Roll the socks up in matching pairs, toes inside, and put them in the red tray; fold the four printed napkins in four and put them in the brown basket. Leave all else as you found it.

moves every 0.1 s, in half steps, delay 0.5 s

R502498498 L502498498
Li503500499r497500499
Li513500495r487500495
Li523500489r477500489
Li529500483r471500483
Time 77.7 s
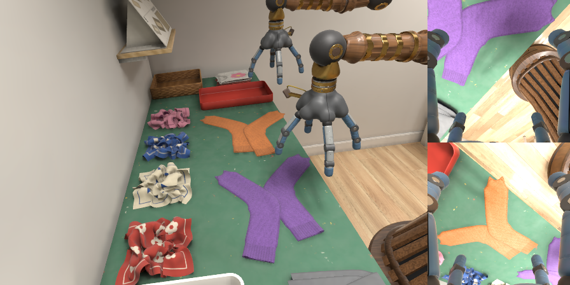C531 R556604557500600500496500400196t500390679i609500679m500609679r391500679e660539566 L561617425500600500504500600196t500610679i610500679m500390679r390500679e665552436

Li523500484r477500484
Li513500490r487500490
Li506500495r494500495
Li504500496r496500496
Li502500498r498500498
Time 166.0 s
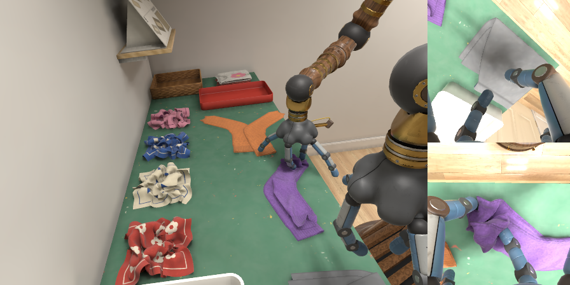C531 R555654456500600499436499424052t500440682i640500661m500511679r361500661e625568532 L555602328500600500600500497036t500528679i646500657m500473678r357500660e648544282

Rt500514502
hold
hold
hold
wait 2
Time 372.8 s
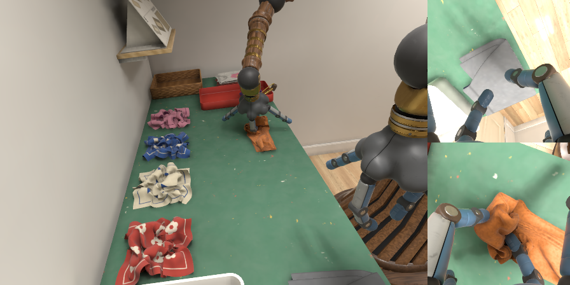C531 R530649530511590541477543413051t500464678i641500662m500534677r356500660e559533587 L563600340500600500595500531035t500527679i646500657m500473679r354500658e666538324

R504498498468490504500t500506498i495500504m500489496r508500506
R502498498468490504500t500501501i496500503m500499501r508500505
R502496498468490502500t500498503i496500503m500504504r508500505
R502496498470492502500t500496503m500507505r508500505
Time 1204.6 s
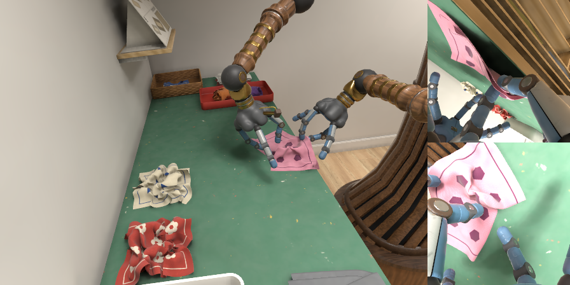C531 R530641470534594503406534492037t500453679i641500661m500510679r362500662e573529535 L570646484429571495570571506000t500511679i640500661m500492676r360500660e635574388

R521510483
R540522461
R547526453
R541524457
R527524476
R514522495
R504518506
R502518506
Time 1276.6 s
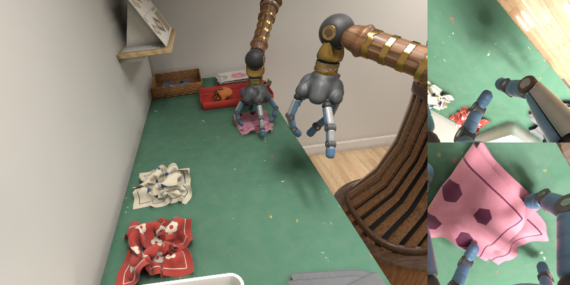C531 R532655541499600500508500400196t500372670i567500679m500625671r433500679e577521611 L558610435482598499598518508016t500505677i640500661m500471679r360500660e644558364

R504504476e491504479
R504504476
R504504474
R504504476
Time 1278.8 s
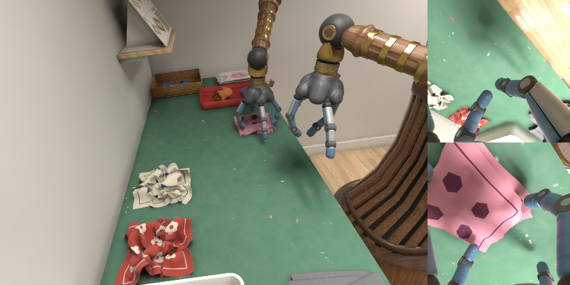C531 R533648529499600500508500400196t500372670i567500679m500625671r433499679e573517605 L558610435482598499598518508016t500505677i640500661m500471679r360500660e644558364

Rt500516507i515500500m500491505r485501500
Rt500527512i517500500m500484507r483501500
Rt500527511i517500499m500483508r483500499
Rt500528508i518500498m500482506r482500498
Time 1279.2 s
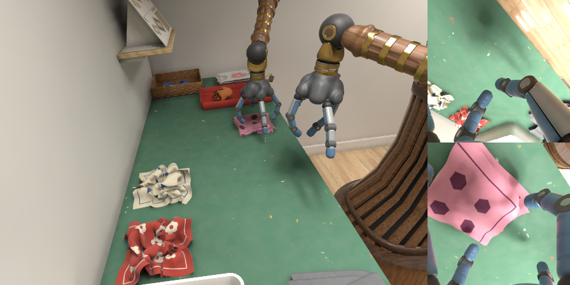C531 R532644529500600500508500400196t500372670i567500679m500625671r433499679e573515606 L558610435482598499598518508016t500505677i640500661m500471679r360500660e644558364

Rt500524505i518500497m500483505r483500497
Rt500519503i517500496m500483505r483500496
Rt500513500i517500495m500487504r483500495
Rt500508499i517500494m500488503r483500495
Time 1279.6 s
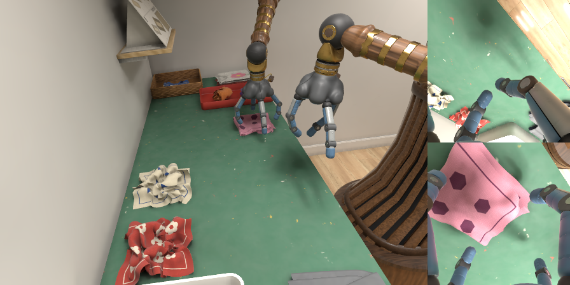C531 R532644529500600500508500400195t500397681i582500679m500612677r418500679e573515606 L558610435482598499598518508016t500505677i640500661m500471679r360500660e644558364

Rt500507499i517500494m500487503r483500494
Rt500508498i515500494m500487502r485500494
Rt500508498i512500495m500487502r488500495
Rt500507498i509500496m500488502r491500497
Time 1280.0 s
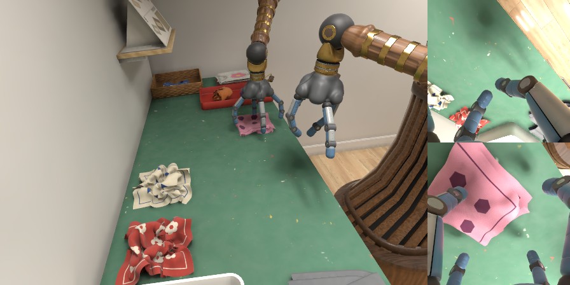C531 R532644529500600500508500400150t500423686i603500675m500592684r397500675e573515606 L558610435482598499598518508016t500505677i640500661m500471679r360500660e644558364

R502498506t500507498i507500497m500488502r493500498
R501498520t500507497i506500498m500488501r494500498
R498500536t500508497i505500498m500487501r494500497
R497500544i505500498m500486500r494500497e510492525
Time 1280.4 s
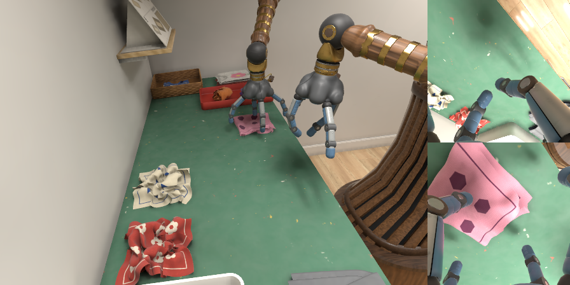C531 R532644529500600500508500400124t500433683i623500668m500577686r378500668e573515606 L558610435482598499598518508016t500505677i640500661m500471679r360500660e644558364

R497498546i505500498m500487500r494500497
R497496544t500501499i505500498m500486499r495500498
R497498546i505500497m500487499r495500497
R497500546i504500498m500487499r496500498
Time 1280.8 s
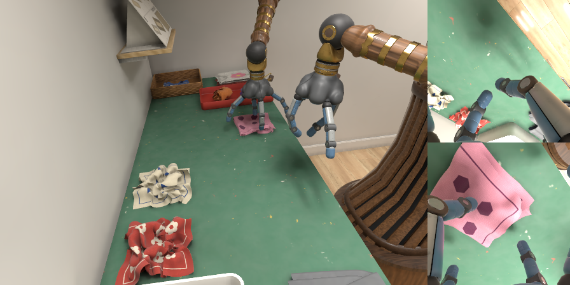C531 R532644533500600500508500400101t500443680i631500665m500563688r369500665e574515609 L558610435482598499598518508016t500505677i640500661m500471679r360500660e644558364

R497500546i503500498m500487498e509496519
R497498544m500487497
R497500540m500486497
R500510524m500488497
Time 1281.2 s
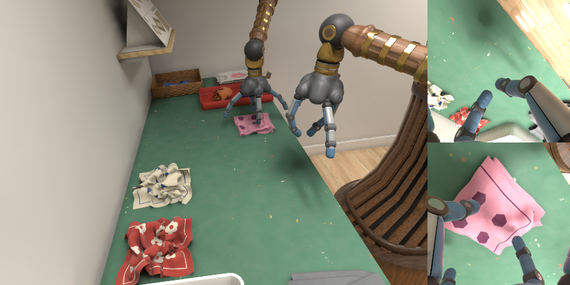C531 R531644543500600500508500400081t500446679i637500662m500546688r362500662e577513616 L558610435482598499598518508016t500505677i640500661m500471679r360500660e644558364

R501518510m500488497
R502522500m500488496
R502522498m500488496
R502522500m500490496
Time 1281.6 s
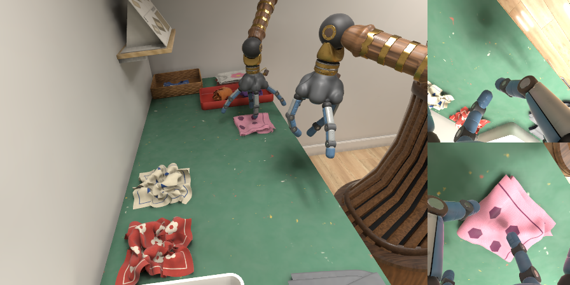C531 R530644553500600500508500400065t500446679i639500661m500530685r359500660e580512621 L558610435482598499598518508016t500505677i640500661m500471679r360500660e644558364

R504524502m500494498
R504524502e495516484
R502520502
R500510500
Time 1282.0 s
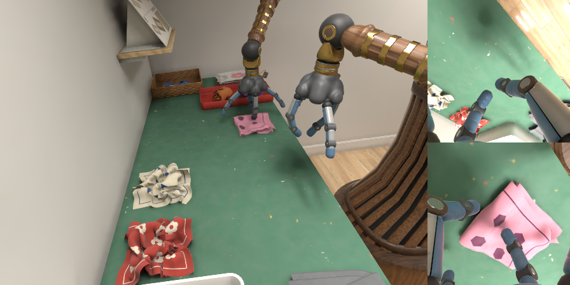C531 R530649554500600500508500400051t500446679i639500661m500516681r360500660e580516621 L557610435482598499598518508016t500505677i640500661m500471679r360500660e644558364

hold
hold
hold
hold
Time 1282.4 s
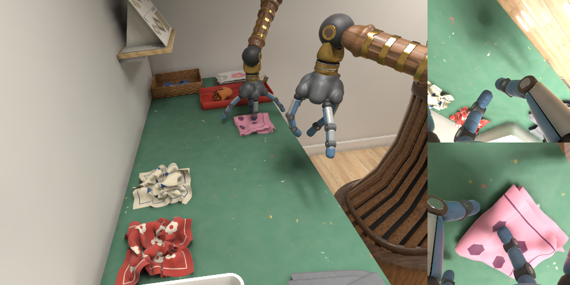C531 R530654554500600500508500400045t500446679i639500661m500510679r360500660e580519619 L558610435482598499598518508016t500505677i640500661m500471679r360500660e644558364

Rt500505500
Rt500509504
Rt500510504
Rt500510503
Rt500512502
Rt500513501
R504506494t500514500
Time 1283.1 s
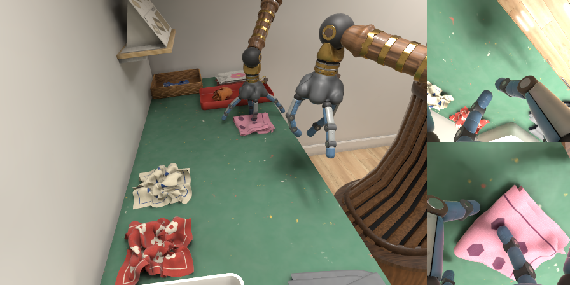C531 R530655554500600500508500400041t500448679i639500661m500509678r360500660e580519619 L558610435482598499598518508016t500505677i640500661m500471679r360500660e644558364

Rt500514500
Rt500514500
Rt500514499
Rt500520496
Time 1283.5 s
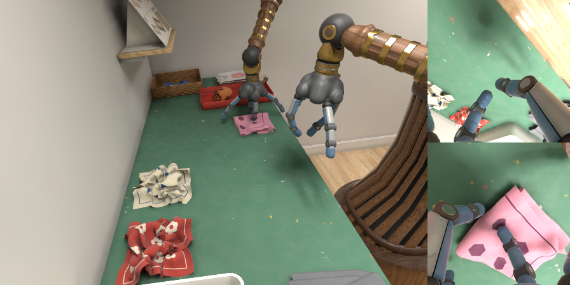C531 R530654555500600502508502400034t500457685i639500661m500510679r360500660e580518618 L558610435482598499598518508016t500505677i640500661m500471679r360500660e644558365

hold
hold
hold
hold
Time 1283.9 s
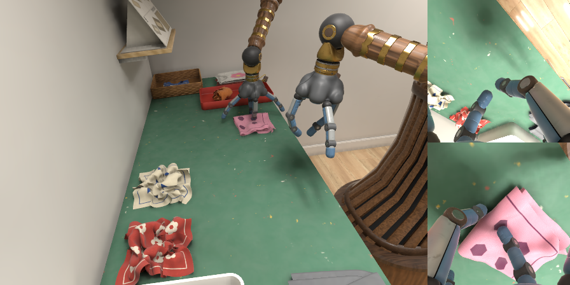C531 R530653555499600503507503400030t500460688i639500661m500510679r360500660e579518618 L558610435482598499598518508016t500505677i640500661m500471679r360500660e644558365

hold
R505510492496500498500
R505510490498500500500
R505508492500500500500t500510497
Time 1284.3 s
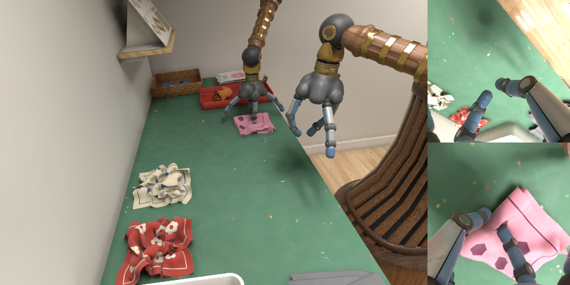C531 R529653555499600503508504400021t500469687i639500661m500510679r360500660e579518618 L558610435482598499598518508016t500505677i640500661m500471679r360500660e644558365

R505506492500498500500t500512497
R504506496502500500500t500512497
R504504498504500500500t500511497
R504502498504500500500t500512496
R504502498504500502500t500512495
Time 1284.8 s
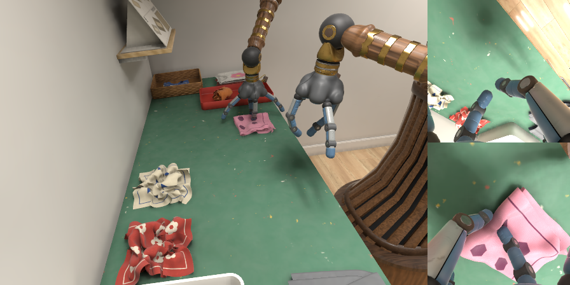C531 R530654555499600505508505400018t500472686i639500661m500510679r360500660e578518616 L558610435482598499598518508016t500505677i640500661m500471679r360500660e644558364

hold
hold
hold
hold
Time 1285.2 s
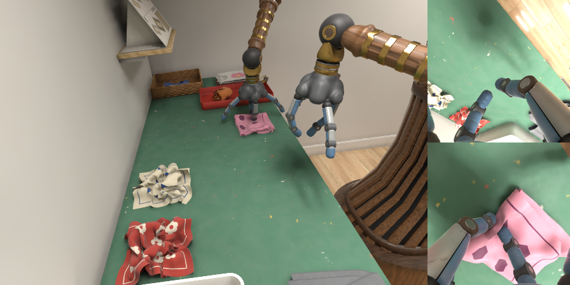C531 R530654554499600509508509401009t500482685i639500661m500510679r360500660e577518613 L558610435482598499598518508016t500505677i640500661m500471679r360500660e644558364

hold
Rt500514491m500491494
Rt500511492
Rt500509493m500491494
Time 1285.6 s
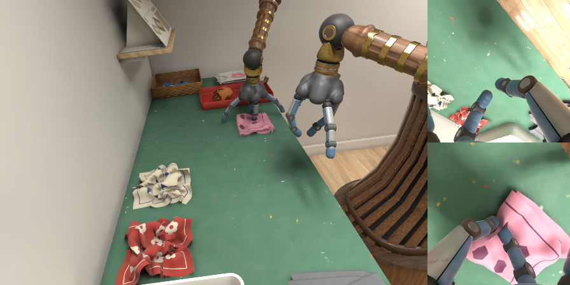C531 R530654554499599510508511401003t500487682i639500661m500510679r360500660e577517613 L558610435482598499598518508016t500505677i640500661m500471679r360500660e644558364

Rm500490493
hold
Rt500509495m500490493
Rm500489493
hold
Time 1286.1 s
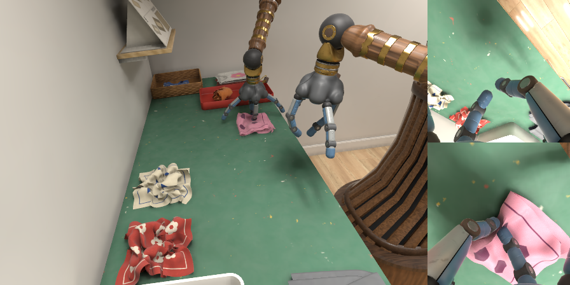C531 R530654554499599510508510401000t500489680i639500661m500508677r360500660e577518613 L558610435482598499598518508016t500505677i640500661m500471679r360500660e644558364

hold
R502488498498500500500
R504476498496500498500
R502472498494500498500
R502474496494500500500
R502474496494500500500
R502474496494500498500e501486508
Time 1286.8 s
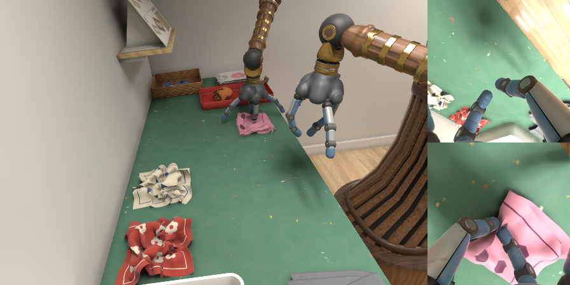C531 R530654554499599510508510401000t500488680i639500661m500508676r360500660e577517614 L558610435482598499598518508016t500505677i640500661m500471679r360500660e644558364

R502474498494500498500
R502474498494500500500
R502474496494500500500
R502474496496500498500
